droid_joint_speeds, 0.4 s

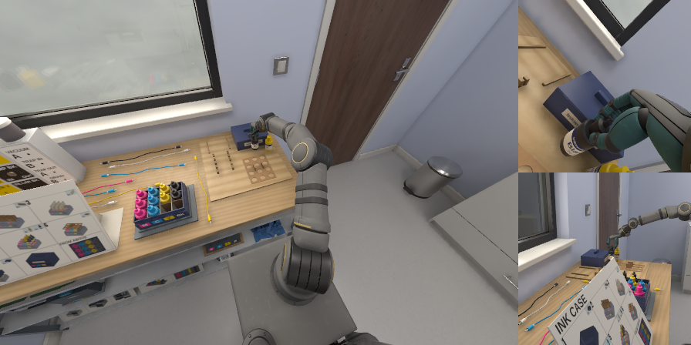R joints 32 60 40 61 -40 25 5, 708 -88 120, 14 1 -99, 99 4 14, 15, tips 12 24 104, 20 51 106, 6 52 105. Torso joints 544. Base. Camera 13 133 711, 59 -21 -78, -33 -94 0

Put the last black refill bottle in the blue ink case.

[0.01, -0.53, 0.10, 0.27, -0.01, 0.27, 0.35, 1.00, 0.000, 0.000, 0.000, 0.000, 0.000, 0.000, 0.000, 0.000, 0.000, -0.001, 0.000, 0.000, 0.000]
